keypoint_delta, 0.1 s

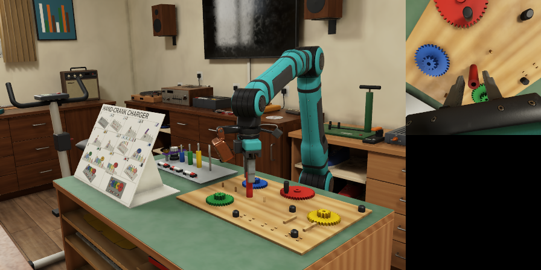R 125 373 1082, 0 100 0, 11 0 -99, 37. Camera 446, -1 22 98, 100 4 0

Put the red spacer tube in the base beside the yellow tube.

R500499500504501463495501536
